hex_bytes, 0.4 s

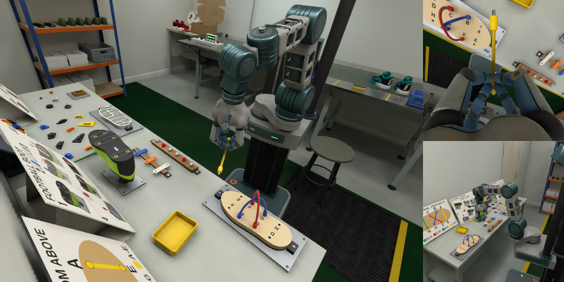R 81 396 573, 3 99 14, -52 -10 85, 13, tips 0 -16 156, 15 0 156, 0 16 156, -17 0 156. Base. Camera 609, 4 57 82, 100 -7 0

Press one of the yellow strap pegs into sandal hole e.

800800800800800800F13800800800800800800800800800800800800800800800
